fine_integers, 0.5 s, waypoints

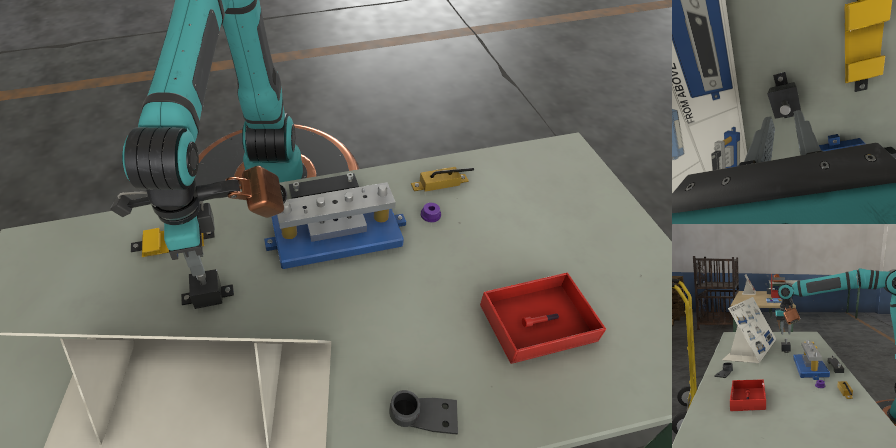R 686 -286 106, 0 0 -100, -99 16 0, 28. Base. Camera 1307 -265 810, -63 23 -74, 37 93 -3
68601,-28637,10569,20306,-23970,-21,2790,0,0,0

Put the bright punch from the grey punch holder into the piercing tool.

68331,-28811,7025,20306,-23975,-21,2790,-7,1,-2
